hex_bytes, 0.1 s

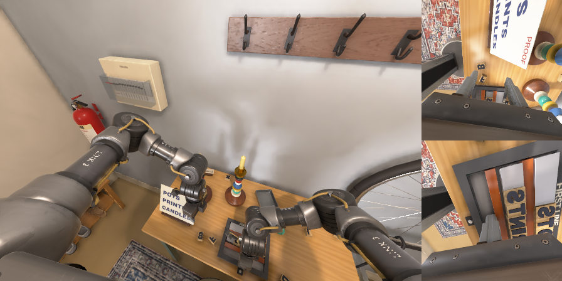R 144 804 150, -1 100 -1, 36 1 93, 0. L -60 658 278, 1 100 1, 49 -1 87, 60. Base. Camera 828, 0 65 76, 100 0 0

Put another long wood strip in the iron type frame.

7FE8187FF800800800FF180080080080080080074C800800800
